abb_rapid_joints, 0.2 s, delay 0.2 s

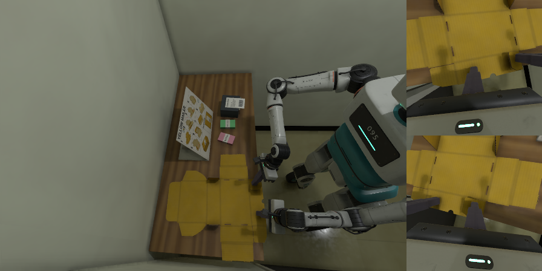R joints 72 23 -96 101 -129 68 -87, 492 -13 35, 37 17 -91, -9 -97 -22, 0. L joints 17 -2 -6 102 13 -99 -2, 507 130 18, 30 -27 -92, -24 -95 20, 0. Torso joints 392. Base. Camera 686 261 1061, 2 -51 -86, -98 15 -11
T_ROB_R: MoveAbsJ [72.4,23.1,-95.9,100.6,-129.4,67.8,-86.6], vmax, fine, tool0;
T_ROB_R: g_MoveTo 0.0;
T_ROB_L: MoveAbsJ [17.0,-2.2,-5.7,101.9,13.1,-99.2,-1.9], vmax, fine, tool0;
T_ROB_L: g_MoveTo 0.0;
Set_torso [392.2];
Set_base [0.0,0.0,0.0];

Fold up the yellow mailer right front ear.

T_ROB_R: MoveAbsJ [70.0,21.1,-97.1,97.1,-131.7,65.3,-86.4], vmax, fine, tool0;
T_ROB_L: MoveAbsJ [20.3,2.1,-5.2,101.6,10.6,-102.4,-2.1], vmax, fine, tool0;
T_ROB_L: g_MoveTo 0.1;
Set_base [0.0,-0.1,0.0];
